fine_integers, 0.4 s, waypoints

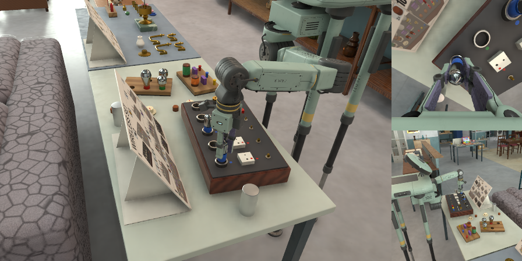R 623 380 129, 0 0 -100, -78 -62 0, 27. Base. Camera 960 1015 727, -29 -75 -60, -94 34 3
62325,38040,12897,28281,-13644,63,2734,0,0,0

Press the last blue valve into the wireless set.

62390,38037,11996,28234,-13727,13,1730,-1,-11,0
